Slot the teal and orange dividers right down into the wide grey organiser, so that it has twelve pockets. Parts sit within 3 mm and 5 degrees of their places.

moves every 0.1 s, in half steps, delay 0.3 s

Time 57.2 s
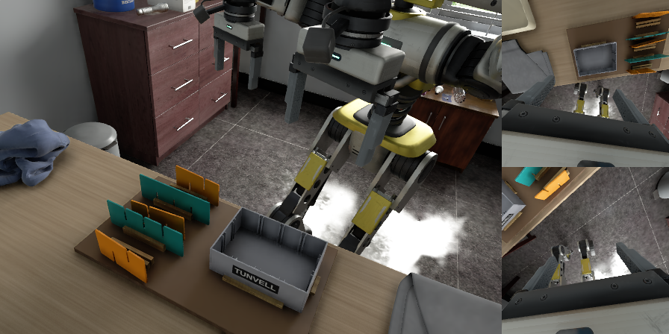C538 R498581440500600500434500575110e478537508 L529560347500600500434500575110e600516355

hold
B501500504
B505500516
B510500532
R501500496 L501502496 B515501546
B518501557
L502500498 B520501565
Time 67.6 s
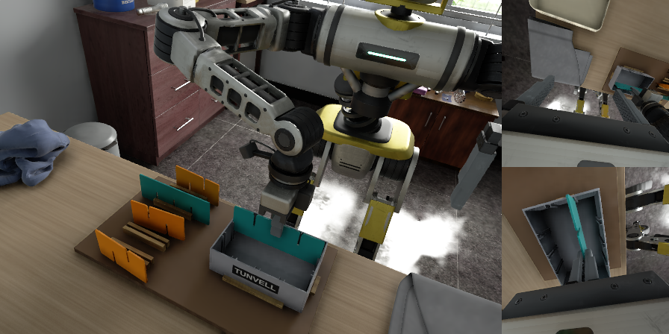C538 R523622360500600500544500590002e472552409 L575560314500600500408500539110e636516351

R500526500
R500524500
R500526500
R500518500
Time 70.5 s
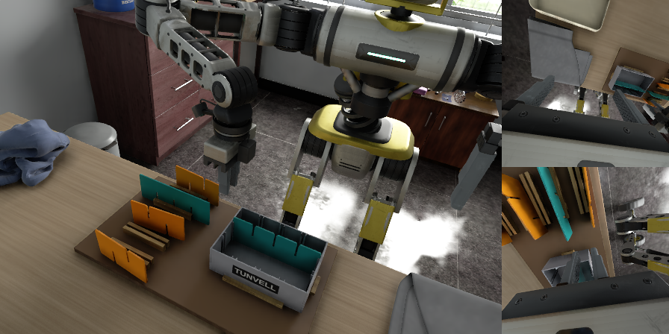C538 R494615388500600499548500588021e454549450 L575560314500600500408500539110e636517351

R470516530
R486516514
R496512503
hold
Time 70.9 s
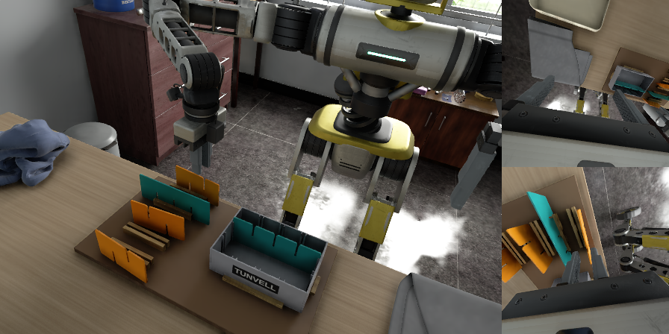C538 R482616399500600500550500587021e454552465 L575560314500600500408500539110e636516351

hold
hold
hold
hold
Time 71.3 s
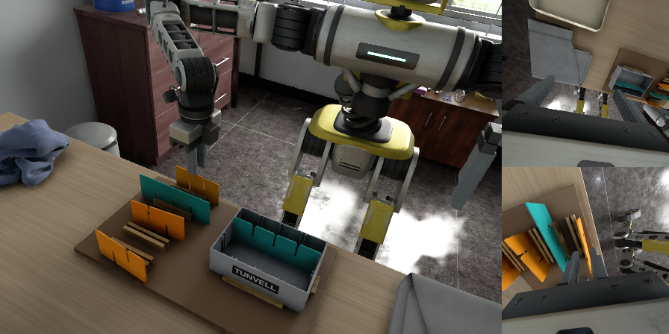C538 R480619401500600500550500587021e454553467 L575560314500600500408500539110e636516351

R500508498
R500518498
R500526500
R500532500
R500534500
R498528500
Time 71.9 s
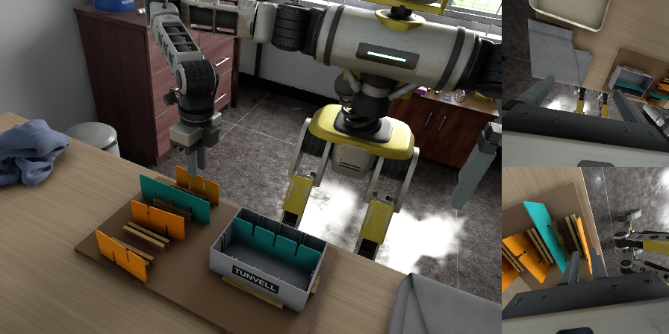C538 R480621401500600500550500587021e454553467 L575560314500600500408500539110e636516351

R500520500
R500512500
R500506500
hold
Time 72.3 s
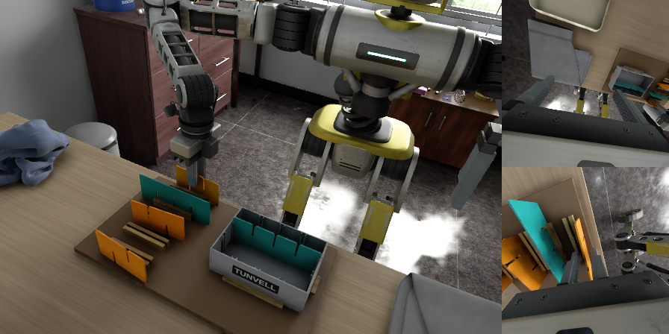C538 R480628401500600500550500587021e454554465 L575560314500600500408500539110e636516351

hold
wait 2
R500500500500500500479
hold
hold
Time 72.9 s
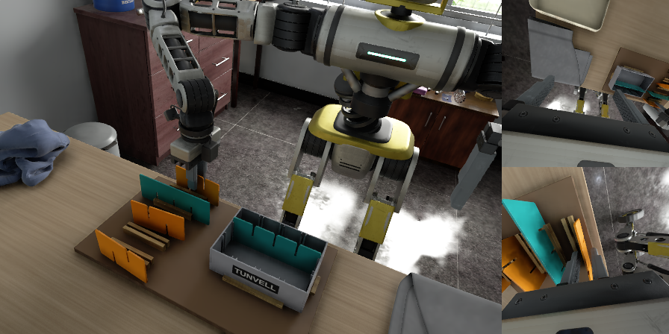C538 R480629401500600500550500587021e454555465 L575560314500600500408500539110e636516351

hold
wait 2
R500490500
R500476500
R502452498500502500500
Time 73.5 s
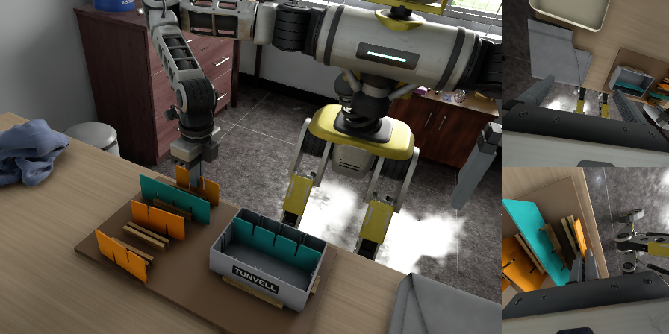C538 R480629401500600500550500587002e454555465 L575560314500600500408500539110e636516351

R504424497500506500500
R514410484500516500500
R533414466500534500500e497468459
R551436448500548500500e499464427
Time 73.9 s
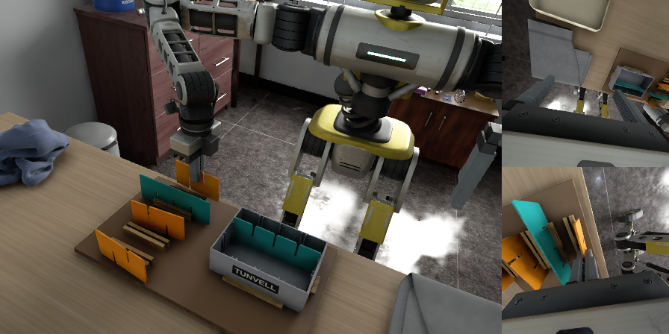C538 R481621401500600500551500586002e454553466 L575560314500600500408500539110e636516351

R565468434500556500500e507464402
R572490427500560500500
R574498425500560500500
R574500423500560498500
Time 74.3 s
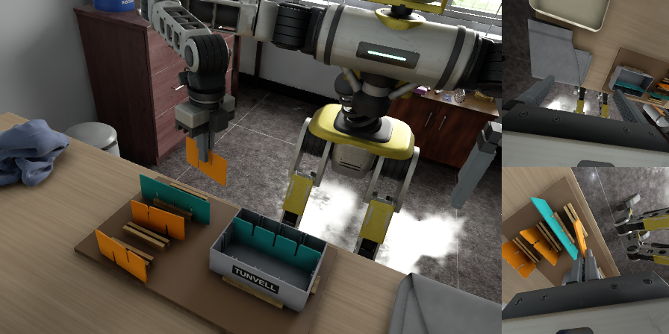C538 R487606394500600500569500572002e454547458 L575560314500600500408500539110e636516351

R574502423498562498500
R574500425498562500500
R574500425498560500500
R572500425498560500500e561488415
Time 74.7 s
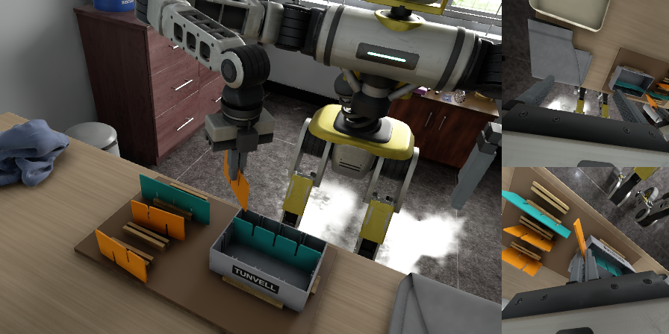C538 R506604375500600501596500528002e461542427 L575560314500600500408500539110e636516351

R570500428500560500500e564490424
R558502441500554500500e558494439
R542506459498542500500
R523506475498526500500
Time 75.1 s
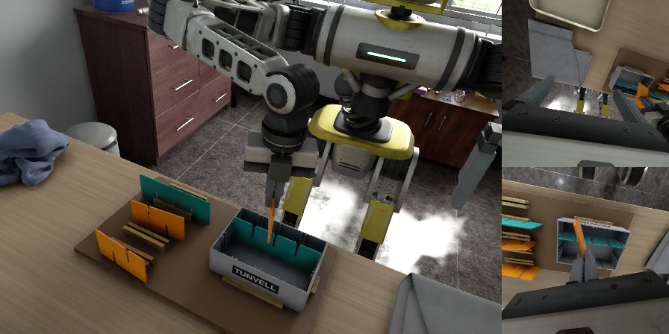C538 R522604358500600500598500482002e475540408 L575560314500600500408500539110e636516351

hold
R500502498500502500500
hold
hold
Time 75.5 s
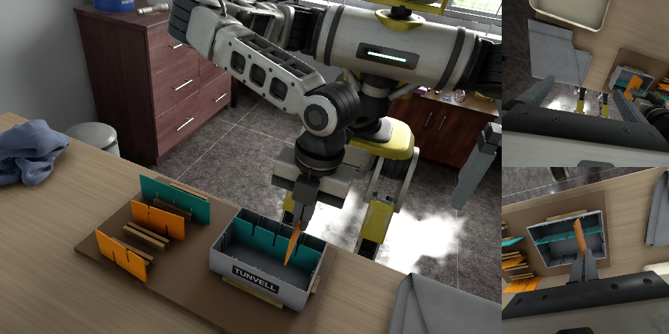C538 R530605350500600500590500457002e481540402 L575560314500600500408500539110e636516351

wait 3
R500510500
R500520502
R500524502
R500522500
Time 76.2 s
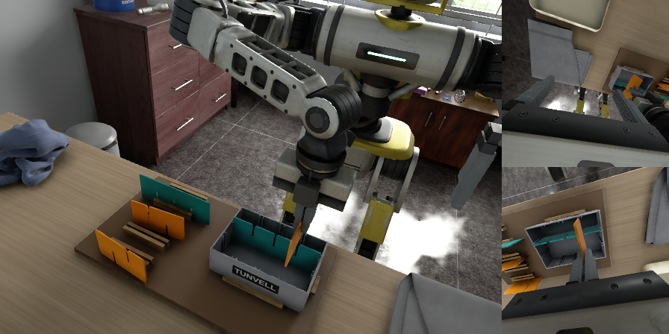C538 R530606350500600500590500457002e481540402 L575560314500600500408500539110e636516351

R500518500
R500516500
R500518500
R500520500
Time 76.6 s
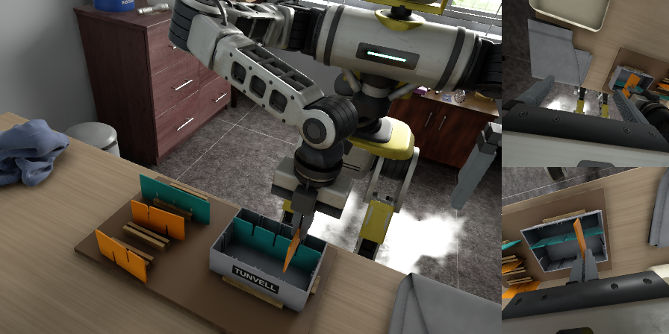C538 R530610350500600500590500457002e481542402 L575560314500600500408500539110e636516351

R500526500
R500532500
R500540500
R500542500
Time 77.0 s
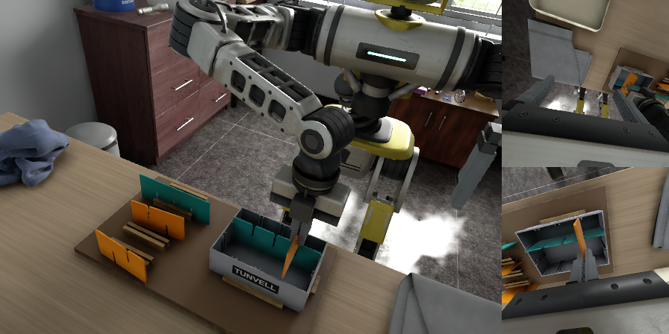C538 R530615350500600500590500456002e481545401 L575560314500600500408500539110e636516351

R500542500
R500540500
R500536500
R500530500
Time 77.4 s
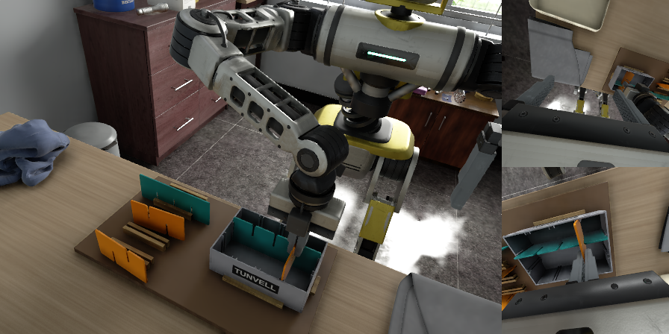C538 R530622350500600500590500456002e482549400 L575560314500600500408500539110e636516351

R500524500
R500526500
R500518500
R500508502
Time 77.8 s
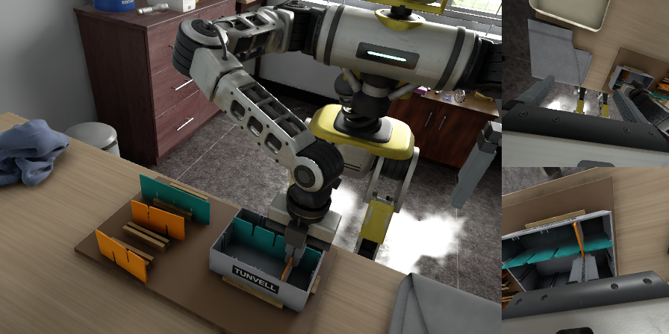C538 R530628350500600500590500457002e482552399 L575559314500600500408500539110e636516351

R500506502
hold
hold
hold
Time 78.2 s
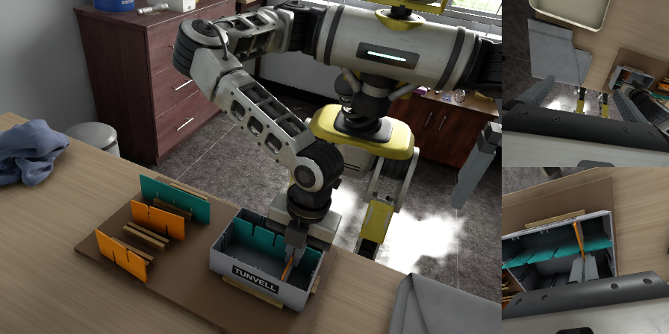C538 R530628350500600500590500457002e482552400 L575560314500600500408500539110e636517351

R500506500500500500519
hold
hold
hold
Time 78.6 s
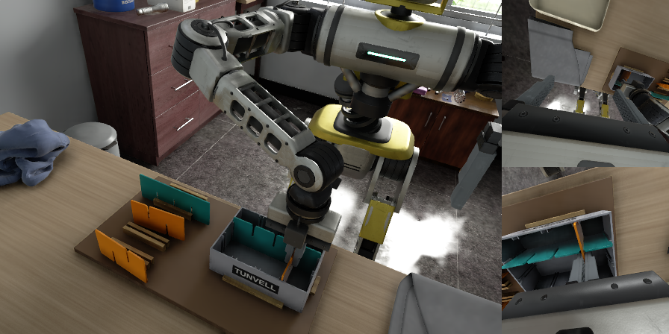C538 R530628350500600500590500457002e482552400 L575560314500600500408500539110e636516351

hold
R500496500
R500488500
R498464500500498500500
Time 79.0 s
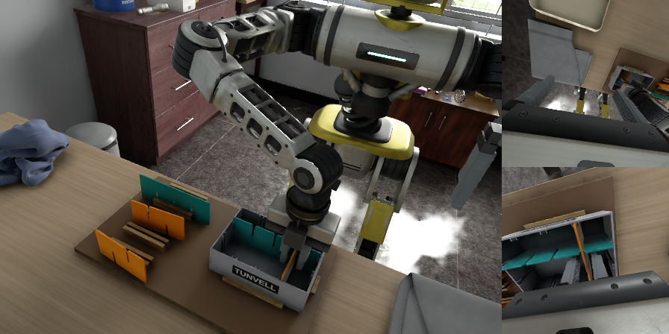C538 R530629350500600500590500457021e482552400 L575560314500600500408500539110e636516351

R494442503500492500500
R477442509500476500500
R458454515500460500500
R437474520500448500500
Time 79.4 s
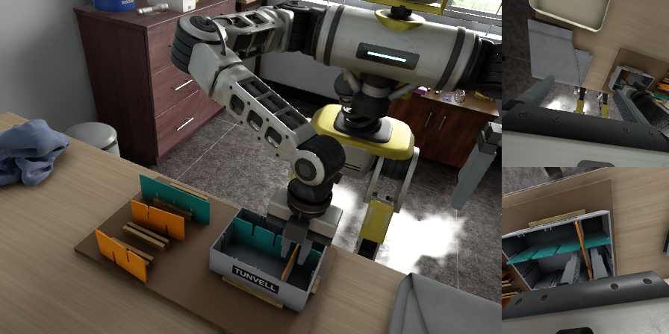C538 R529622351500600500591500459021e481548401 L575560314500600500408500539110e636516351

R422492526500442500500
R412500529500440500500
R407502530500438500500e454498563
R407502532502438500500
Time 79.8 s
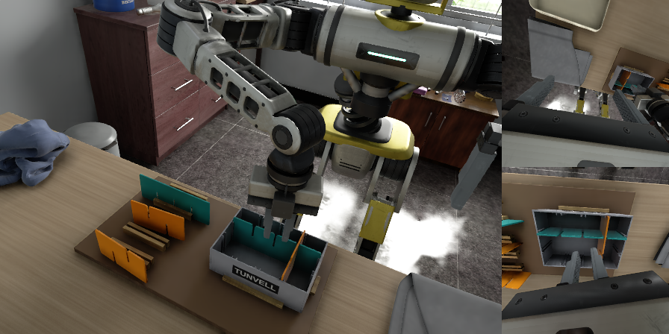C538 R516615355500600500600500495021e472546410 L575560314500600500408500539110e636516351

R407500532502440500500
R405500530500440500500
R405500530500438502500
R407500532500438502500
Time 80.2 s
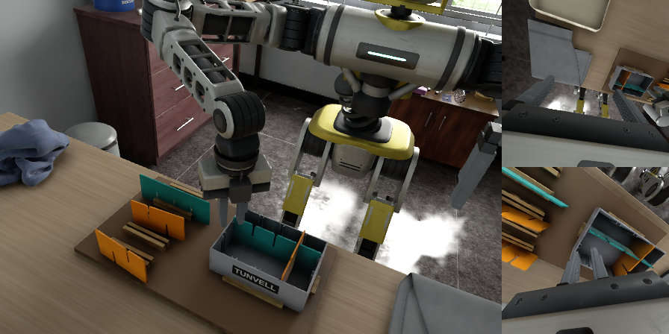C538 R496615362500600500592500540021e462546424 L575560314500600500408500539110e636516351

R411500531500438500500
R420502526500440500500
R433504522500444502500
R456510514500458502500
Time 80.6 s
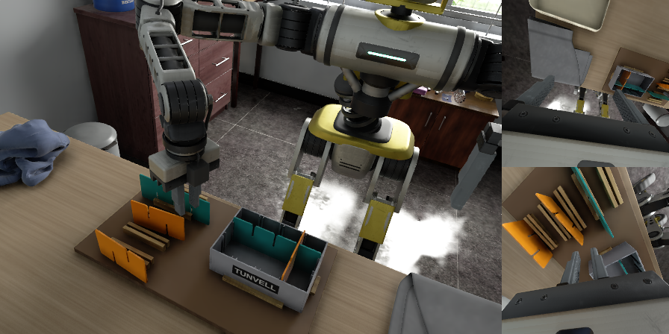C538 R475615369500600500564500577021e457548438 L575560314500600500408500539110e636516351

R477514507502474500500
R490514503502488500500
R498512502500496500500
hold
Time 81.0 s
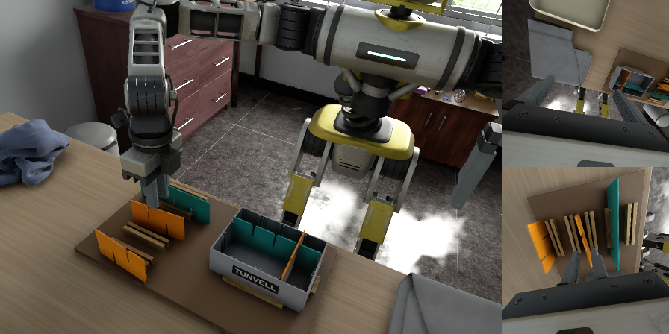C538 R464617372500600500536500593021e455550443 L575560314500600500408500539110e636516351

R500502500
hold
hold
hold
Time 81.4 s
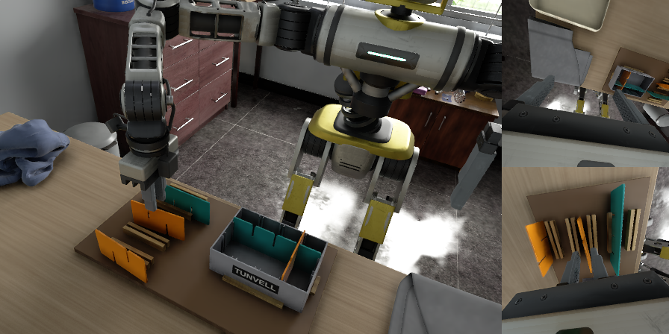C538 R464619372500600500534500594021e455551443 L575560314500600500408500539110e636516351

R500508500
R502516500e500500498
R500526500e501502496
R500532500e501508494
R500534500e501512496
R500530500e501510496
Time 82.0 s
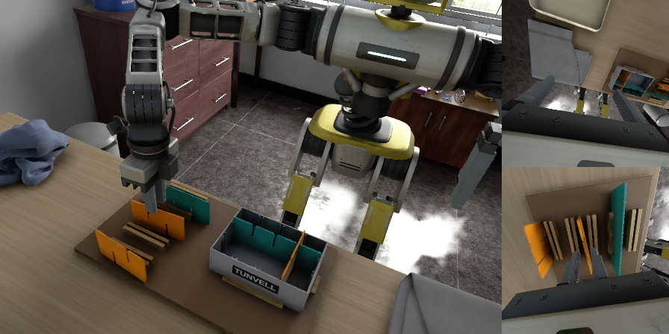C538 R464620372500600500535500594021e455551443 L575560314500600500408500539110e636516351

R500522500
R500512498
R500504500
hold
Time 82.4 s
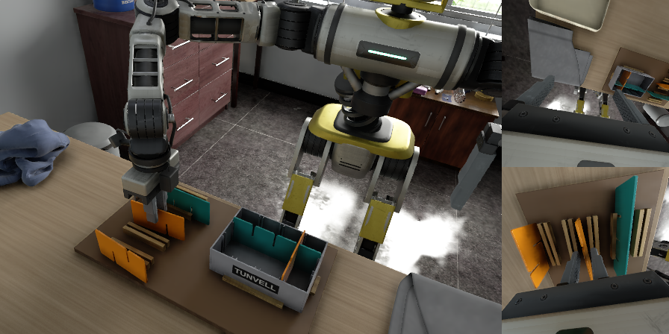C538 R464628373500600500535500594021e455553441 L575560314500600500408500539110e636516351

hold
R500500500
hold
hold
R500500500500500500479
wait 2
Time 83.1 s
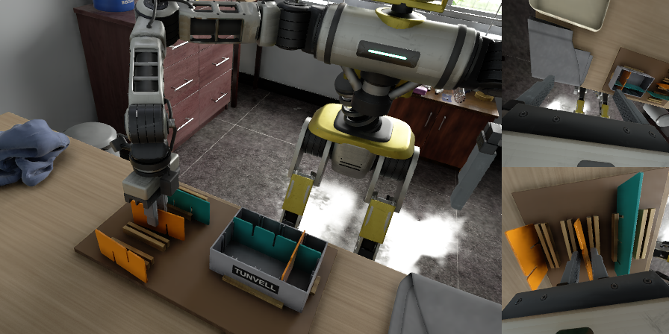C538 R464629372500600500535500594021e455553441 L575560314500600500408500539110e636516351

hold
hold
hold
R500492500
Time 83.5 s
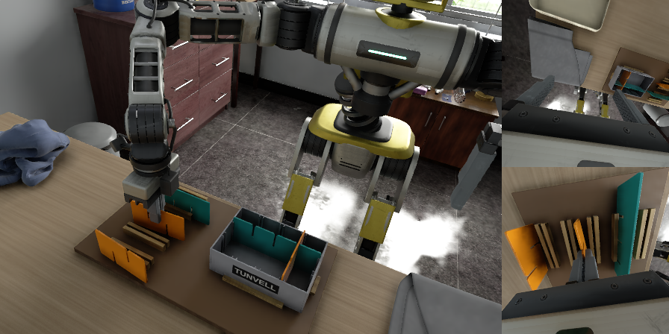C538 R464629372500600500535500594002e455553441 L575560314500600500408500539110e636516351

R500476500
R502450500500498500500
R504422499500496500500
R515410496500484500500
R532414490502464500500
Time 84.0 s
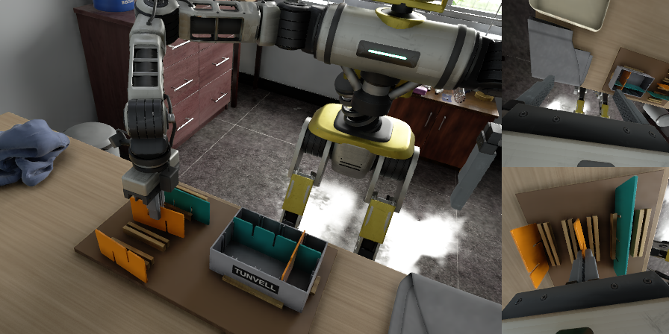C538 R464625372500600500534500594002e455553442 L575560314500600500408500539110e636516351

R553436483502450500500
R574466477500444500500
R586490475500440500500e514488455
R590498471500440500500e519490446
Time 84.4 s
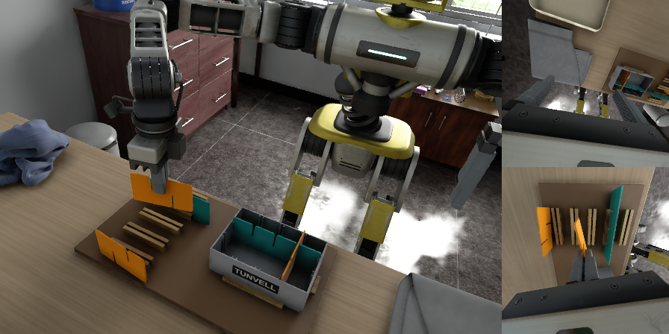C538 R471606370500600500510500599002e456546440 L575560314500600500408500539110e636516351

R593500470500440500500e524490443
R593500470500440500500
R592500472500440498500
R592502472500440498500
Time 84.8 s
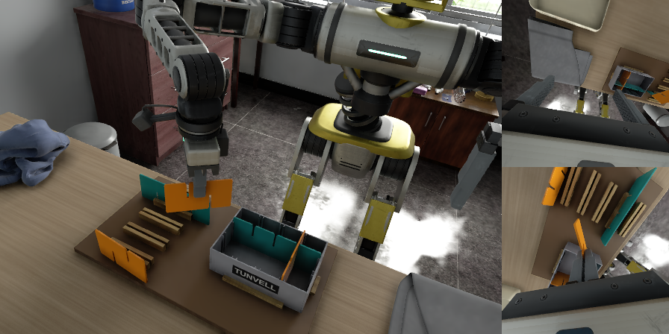C538 R491604364499600500465500594002e460544429 L575560314500600500408500539110e636516351

R586502473500442500500
R576500476500442500500
R557502483500450498500
R534504490500464498500
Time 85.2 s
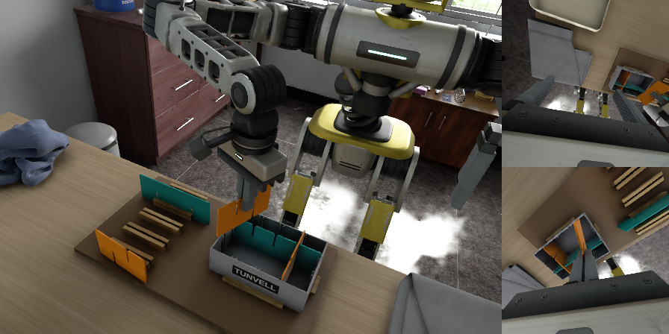C538 R509604359500600500430499572002e466544418 L575560314500600500408500539110e636516351

R515506494498480500500
R504504499498492500500
R502502500
hold
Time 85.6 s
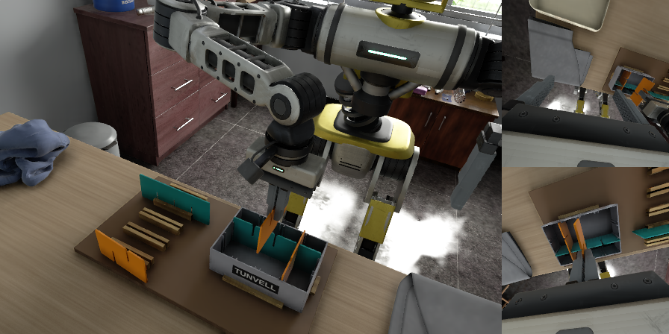C538 R520605355500600500410500544002e472545409 L575560314500600500408500539110e636516351

hold
R498500500
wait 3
R498512500
R498522500
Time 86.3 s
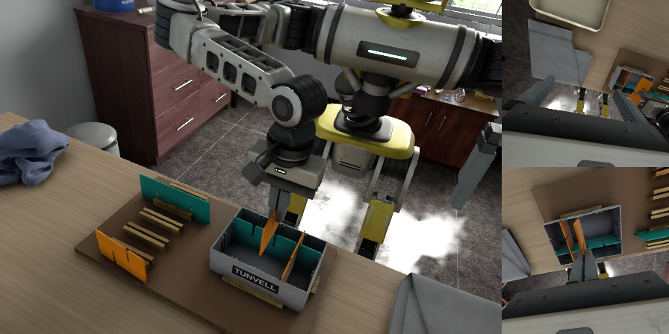C538 R520605355500600500410500543002e472545409 L575560314500600500408500539110e636516351

R498524500e502504496
R500520502
R500518500
R500518500
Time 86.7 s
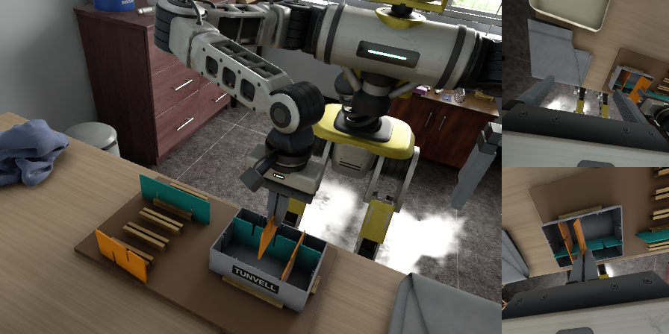C538 R519608355500600500410500544002e472546409 L575560314500600500408500539110e636516351

R500518500
R500520500
R500526500
R500532500
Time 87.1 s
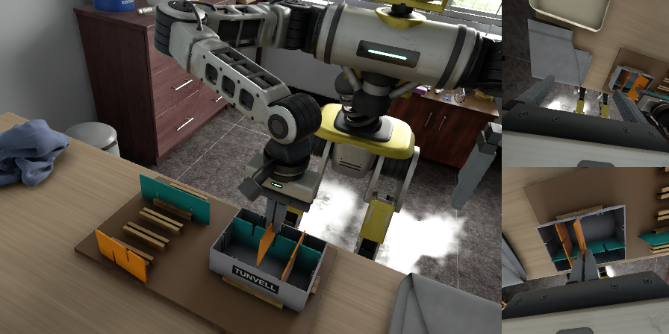C538 R520613355500600500410500544002e472548409 L575560314500600500408500539110e636516351

R498540500
R498542500
R498544500
R498542500
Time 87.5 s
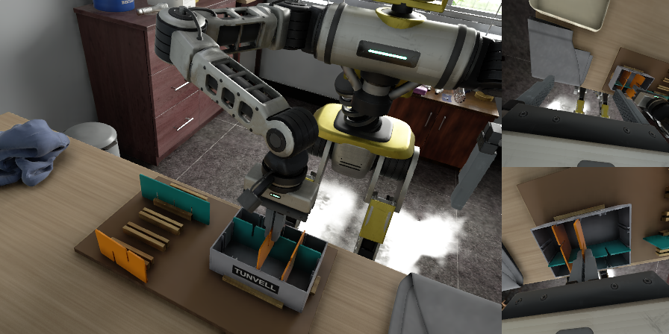C538 R520620355500600500410501544002e473551408 L575560314500600500408500539110e636516351

R498536500
R498530500
R498524502
R498526502
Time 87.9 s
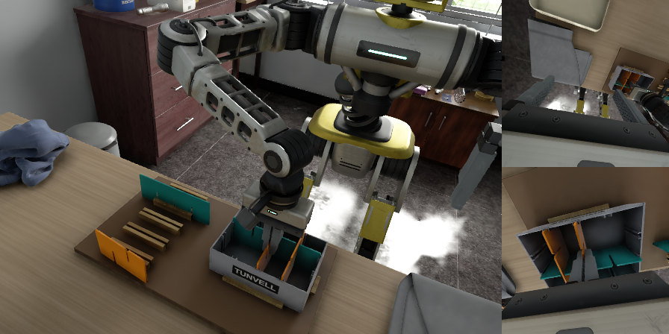C538 R520628355500600500410500544002e473554408 L575560314500600500408500539110e636516351

R498518502
R498510502
R498508502
hold
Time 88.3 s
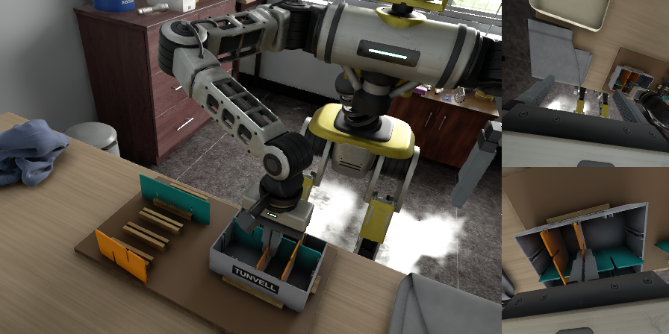C538 R520628355500600500410500544002e473555408 L575560314500600500408500539110e636516351

hold
hold
R498506502502500502519
hold
hold
